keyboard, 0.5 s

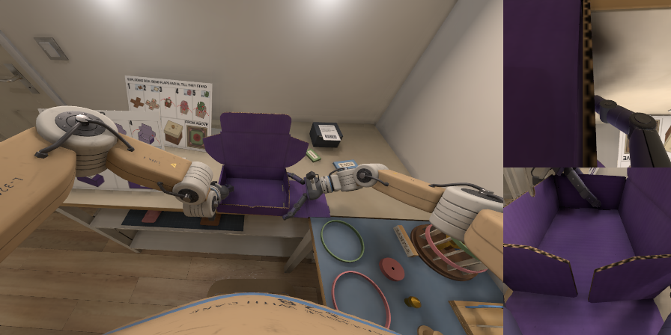R 108 543 343, -91 40 4, 5 0 100, 126, tips 0 -97 131, 0 96 132. L -115 540 373, 5 71 71, -100 2 5, 7, tips 0 10 145, 0 -14 145. Base. Head 0 49. Camera 1364, 0 75 66, 100 0 0

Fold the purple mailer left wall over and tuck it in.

L> d1 f12 s1 i1 x7 index 0 1 0
